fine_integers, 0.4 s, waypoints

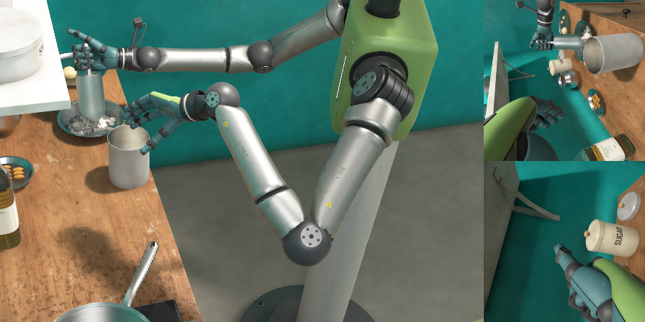R 818 -118 248, 55 76 35, 83 -48 -29, 0, tips 66 95 80, 22 40 60, 5 38 54, -12 39 47, -28 41 59. L 553 264 293, 70 38 -60, -43 90 7, 91, tips 15 6 124, 21 -100 125, 4 -99 125, -12 -99 122, -27 -97 106. Camera 323 1380 1179, 0 -77 -64, -99 -8 9
81840,-11781,24753,-13253,-4306,-16255,0,6613,9453,7955,2211,4042,6011,510,3775,5367,-1236,3905,4682,-2820,4145,5941,55288,26353,29283,-4591,21840,3184,9050,1514,598,12446,2061,-9955,12494,395,-9949,12509,-1210,-9947,12175,-2737,-9739,10589

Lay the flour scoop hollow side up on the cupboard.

79004,-7449,25029,-13599,-7867,-16257,0,6483,9533,7968,2217,4175,5749,501,4052,5396,-1245,4030,4658,-2824,4168,5887,55339,26349,29301,-4648,21844,3194,9058,1549,647,12416,2063,-9961,12491,399,-9977,12546,-1297,-9958,12189,-2799,-9960,10469
